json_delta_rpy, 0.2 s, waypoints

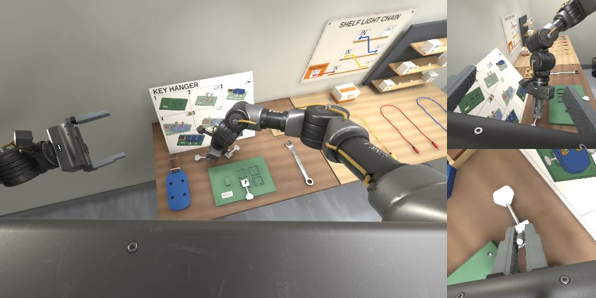R 485 65 49, 8 35 -93, 97 -23 0, 10. L 380 296 355, 47 -88 -7, -83 -41 -39, 110. Base. Camera 117 1 743, 50 0 -87, 1 -100 0

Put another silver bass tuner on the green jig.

{"right": {"position": {"x": -0.3, "y": -3.3, "z": 42.8}, "rotation": {"roll": 0.0, "pitch": 0.1, "yaw": -4.5}, "grip": 0.00}, "left": {"position": {"x": -0.4, "y": -0.2, "z": 0.3}}}
